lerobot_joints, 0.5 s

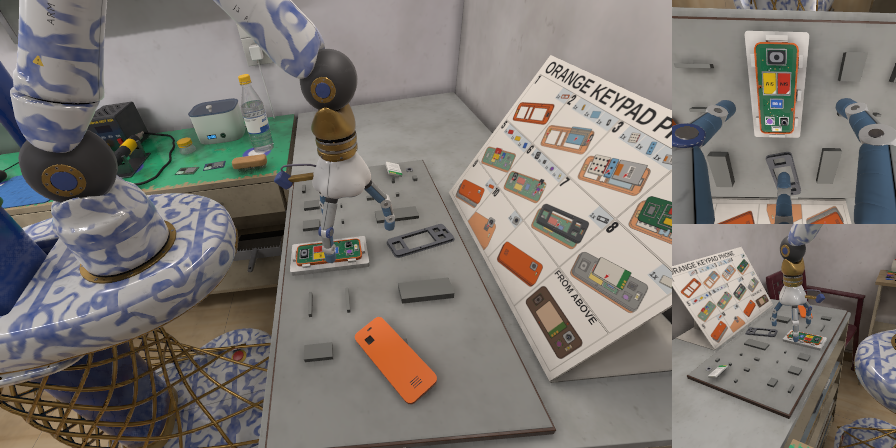R joints -11 24 -23 120 15 39 -74, 441 -60 69, 0 0 -100, 62 78 0, 126, tips 0 -68 148, 63 36 148, -62 36 148. Torso joints 456. Base. Camera 373 -513 453, 8 77 -63, 97 -21 -12
{"j1.pos": -11.1, "j2.pos": 23.7, "j3.pos": -23.3, "j4.pos": 120.4, "j5.pos": 14.9, "j6.pos": 38.7, "j7.pos": -73.7, "grip.pos": 88, "thumb_x.pos": 0.0, "thumb_y.pos": -68.1, "thumb_z.pos": 147.8, "index_x.pos": 62.6, "index_y.pos": 36.3, "index_z.pos": 148.2, "middle_x.pos": -62.3, "middle_y.pos": 36.0, "middle_z.pos": 148.0, "t1.pos": 456.2, "forward.pos": 0.0, "left.pos": 0.0, "turn_left.pos": 0.0}

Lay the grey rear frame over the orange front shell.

{"j1.pos": -4.3, "j2.pos": 33.3, "j3.pos": -15.5, "j4.pos": 105.7, "j5.pos": 12.2, "j6.pos": 42.4, "j7.pos": -92.7, "grip.pos": 66, "thumb_x.pos": 0.0, "thumb_y.pos": -55.3, "thumb_z.pos": 146.4, "index_x.pos": 46.8, "index_y.pos": 26.7, "index_z.pos": 146.9, "middle_x.pos": -45.1, "middle_y.pos": 25.9, "middle_z.pos": 146.7, "t1.pos": 456.2, "forward.pos": 0.1, "left.pos": -0.1, "turn_left.pos": 0.0}
